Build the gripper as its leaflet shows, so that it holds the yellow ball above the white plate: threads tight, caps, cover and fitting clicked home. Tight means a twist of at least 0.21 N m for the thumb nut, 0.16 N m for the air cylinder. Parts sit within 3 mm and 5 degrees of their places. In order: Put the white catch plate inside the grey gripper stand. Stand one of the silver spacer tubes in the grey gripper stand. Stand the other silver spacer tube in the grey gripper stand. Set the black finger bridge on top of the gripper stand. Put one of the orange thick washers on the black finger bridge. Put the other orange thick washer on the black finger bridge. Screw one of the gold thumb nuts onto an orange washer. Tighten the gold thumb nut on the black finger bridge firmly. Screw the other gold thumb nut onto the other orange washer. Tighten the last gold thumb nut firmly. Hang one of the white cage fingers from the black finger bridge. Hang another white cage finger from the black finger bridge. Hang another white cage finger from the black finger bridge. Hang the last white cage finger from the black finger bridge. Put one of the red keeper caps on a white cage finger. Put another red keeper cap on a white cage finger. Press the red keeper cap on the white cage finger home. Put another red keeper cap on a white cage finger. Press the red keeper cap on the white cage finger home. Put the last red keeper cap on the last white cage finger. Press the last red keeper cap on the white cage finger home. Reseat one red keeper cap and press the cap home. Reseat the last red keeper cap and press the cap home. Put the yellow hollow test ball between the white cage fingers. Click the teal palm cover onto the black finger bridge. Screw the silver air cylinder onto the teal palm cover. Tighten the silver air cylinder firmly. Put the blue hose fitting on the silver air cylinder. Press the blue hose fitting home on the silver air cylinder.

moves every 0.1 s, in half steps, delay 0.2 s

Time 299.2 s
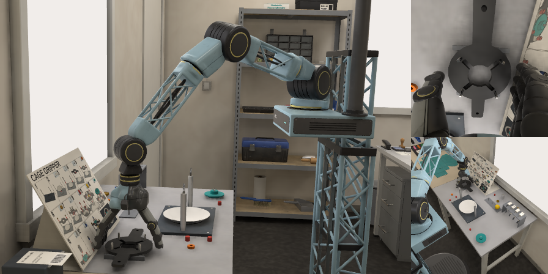C509 R448636595501600499400501506152t500409676i530588678m500588679r470588678e518484636

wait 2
Rt500503500i500497500m500498500r500498500
Rt500506500i500494500m500494500r500494500
Rt500509500i500491500m500492500r500491500
Rt500510499i500490499m500490499r500490499
Rt500509499i500496499m500498499r500492499
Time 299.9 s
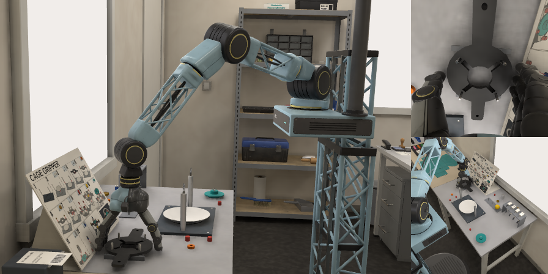C509 R448637595500600499400500506146t500414676i530583679m500583679r470583679e518484636

Rt500496500i500497500m500503500r500497500
Rt500501502i500497501m500495502
Rt500514504i500491502m500488503r500493502
Rt500528505i500486502m500483503r500487502
